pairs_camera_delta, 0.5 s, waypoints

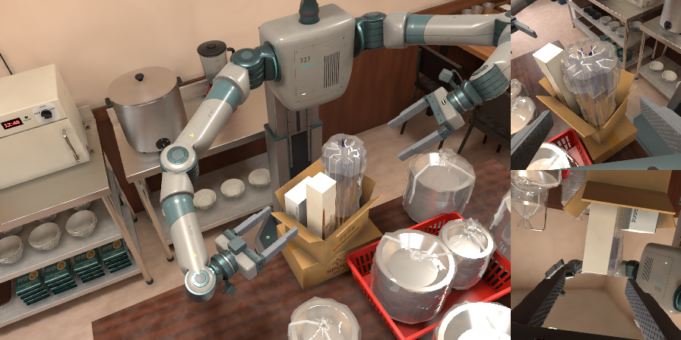R 63 135 1079, 74 -51 44, -66 -46 59, 88. L 398 -86 1157, -68 50 53, 5 -69 72, 128. Camera 1272, -11 -72 -69

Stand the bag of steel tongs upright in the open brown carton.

R: position x=+0 y=+0 z=+0 | L: position x=+2 y=+0 z=-1 rotation rx=+0.1 ry=+0.0 rz=+0.0 grip=+1
